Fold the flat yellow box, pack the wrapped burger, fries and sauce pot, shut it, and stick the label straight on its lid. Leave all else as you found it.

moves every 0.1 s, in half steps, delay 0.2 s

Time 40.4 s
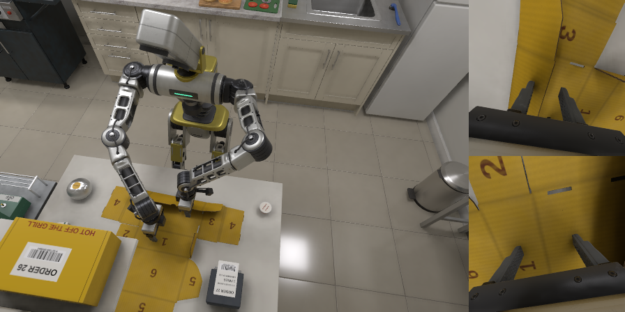C556 R432778346501600500515500599090e397705406 L464769362497600491486491402046e527680383

hold
hold
hold
L516478510496498493500e503466505
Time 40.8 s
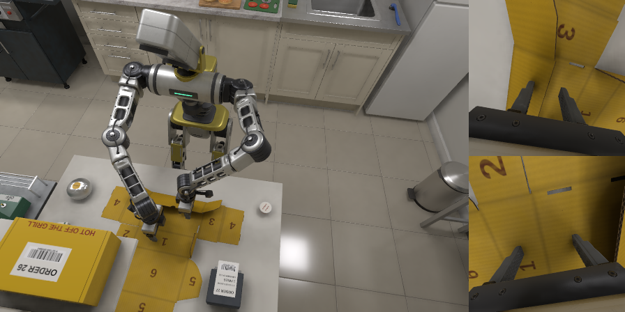C556 R432778346501600500515500599089e397705406 L464770361497600492485491401045e527681383

L521434534496498488500
L522412554497500490500
L528420569500500491503
L544452583500500491500
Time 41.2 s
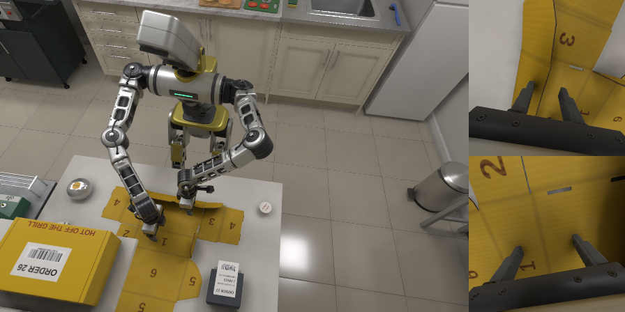C556 R432778346500600500515500599089e397705406 L467763365501600491486491401044e528675384

L558484594502500490505e540466522
L565498599502498490500e538474522
L565506595500498491500e536486518
L559532582499500494500e528510506
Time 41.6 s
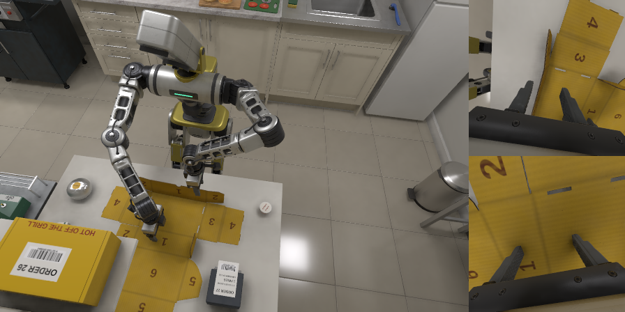C556 R432778346500600500515500599089e397705406 L476752383507599490485491401049e537665389

L550560565496500496500e524556490
L537588538489500501500e532610484
L522598513487500504500e531630491
L511564504e518586500
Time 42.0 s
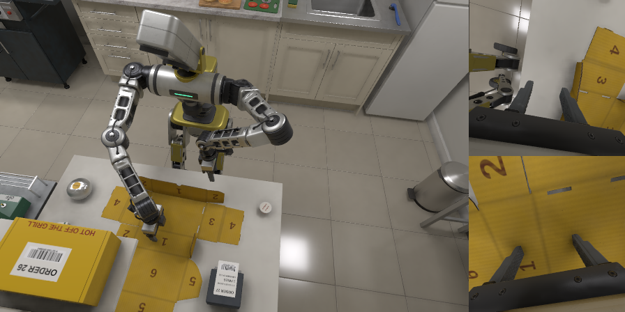C556 R432778346500600500515500599089e397705406 L490759401512599488486489402049e543669390

L502522499
hold
hold
L507506465500506509507e546512524
